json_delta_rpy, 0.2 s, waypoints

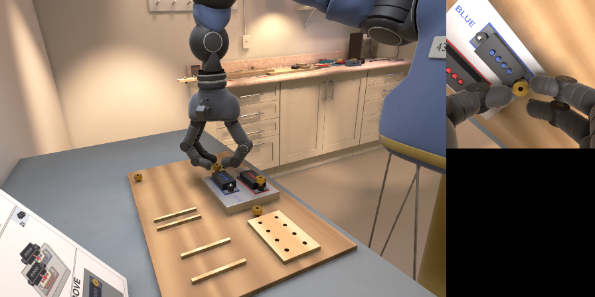R 578 -220 57, 1 0 -100, 77 -63 0, 16, tips 0 -21 159, 15 19 160, -15 18 160. Camera 749 333 319, -30 -89 -36, -94 34 -6

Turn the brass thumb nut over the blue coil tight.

{"arm": {"position": {"x": 1.7, "y": -0.8, "z": -1.5}, "rotation": {"roll": -0.2, "pitch": 0.2, "yaw": 15.5}, "grip": 0.05, "thumb": {"thumb_x": 0.0, "thumb_y": 5.0, "thumb_z": 0.0}, "index": {"index_x": 0.0, "index_y": -5.0, "index_z": 0.0}, "middle": {"middle_x": 0.0, "middle_y": -5.0, "middle_z": 0.0}}}
